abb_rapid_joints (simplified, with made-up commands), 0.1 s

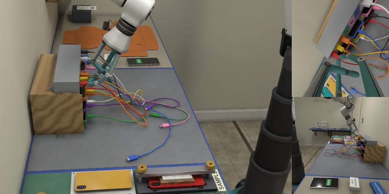R joints 84 42 -95 87 -123 71 74, 688 -230 1030, 47 -19 -86, -80 32 -50, 34, tips 0 53 154, 8 -4 199, -8 -4 199. Torso joints 517. Base. Camera 1068 762 1596, -44 -74 -50, -87 48 5
MoveAbsJ [84.4,42.1,-95.2,87.0,-123.4,70.7,74.5], v10, fine, tool0;
g_MoveTo 34.3;
Set_thumb [0.0,53.0,153.8];
Set_index [7.5,-3.9,198.9];
Set_middle [-8.2,-4.1,198.6];
Set_torso [517.1];
Set_base [0.0,0.0,0.0];

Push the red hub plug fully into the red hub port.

MoveAbsJ [84.6,42.3,-95.0,87.5,-124.1,70.8,75.0], v50, fine, tool0;
g_MoveTo 47.4;
Set_index [-4.2,-18.8,191.0];
Set_middle [1.3,-18.0,192.5];
Set_base [0.1,0.1,0.0];
